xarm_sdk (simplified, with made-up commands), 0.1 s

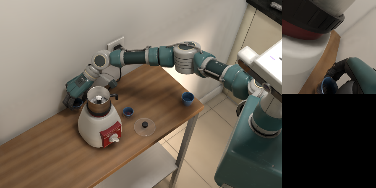R 700 -101 913, 15 8 -99, 40 91 13, 38, tips 15 19 124, 24 72 125, 6 72 125, -10 41 57, -21 41 51. Base. Camera 151 585 2074, 23 -58 -78, -89 -45 6
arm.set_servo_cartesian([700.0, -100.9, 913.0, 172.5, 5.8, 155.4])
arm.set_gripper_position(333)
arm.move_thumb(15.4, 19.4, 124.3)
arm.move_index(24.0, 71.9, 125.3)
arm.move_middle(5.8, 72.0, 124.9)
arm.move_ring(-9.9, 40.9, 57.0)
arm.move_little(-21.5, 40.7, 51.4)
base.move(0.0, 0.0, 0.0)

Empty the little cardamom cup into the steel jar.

arm.set_servo_cartesian([696.0, -99.6, 957.1, 172.4, 5.7, 155.7])
arm.set_gripper_position(204)
arm.move_thumb(17.2, 40.2, 119.4)
arm.move_index(22.9, 61.8, 123.3)
arm.move_middle(5.6, 63.0, 122.0)
arm.move_ring(-10.5, 41.4, 56.6)
arm.move_little(-21.4, 41.4, 51.2)
